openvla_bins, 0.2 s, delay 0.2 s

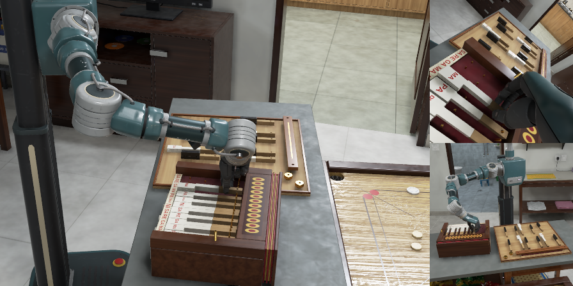R 29 110 1526, -7 88 48, 1 -48 88, 7, tips 15 38 125, 21 62 126, 4 59 125, -10 41 66, -21 39 60. Base. Camera 960, 2 -87 -49

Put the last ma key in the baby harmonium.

128 130 130 128 125 128 0 128 128 128 128 128 128 128 128 128 128 128 128 128 128 128 128 128 128
